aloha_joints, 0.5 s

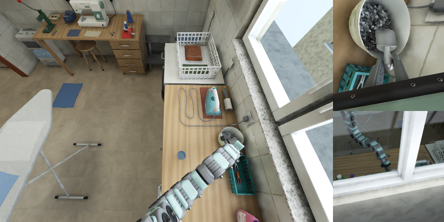R joints 21 4 1 23 -8 -22 89, 669 -264 116, 55 -36 -75, 74 -20 64, 22. Torso joints 525. Base. Camera 274 34 974, 39 24 -89, 53 -85 0
[0.362, 0.071, 0.009, 0.410, -0.133, -0.383, 1.560, 0.20, 0.525, 0.000, 0.000, 0.000]

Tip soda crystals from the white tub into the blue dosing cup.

[0.453, 0.120, -0.066, 0.391, -0.185, -0.469, 1.752, 0.01, 0.525, 0.000, 0.000, 0.000]
